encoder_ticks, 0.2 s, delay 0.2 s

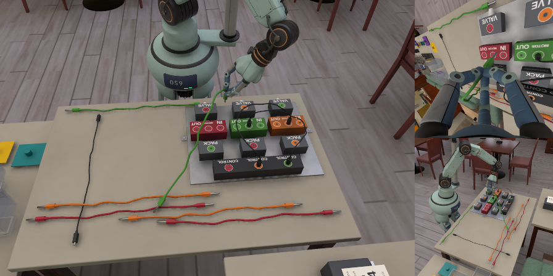R joints -42 24 100 -27 78 0, 352 194 214, -4 -54 -84, 56 69 -47, 0, tips 0 -8 147, 4 3 146, -9 8 148. Torso joints 283. Base. Camera 1131 138 884, -65 -1 -76, -3 100 1
1571,2320,3188,1737,2931,2045,0,0,-8,147,4,3,146,-9,8,148,283,0,0,2048

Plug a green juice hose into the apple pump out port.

1501,2429,3139,1670,2916,2355,0,0,0,144,-2,-1,142,-1,0,143,283,0,0,2048
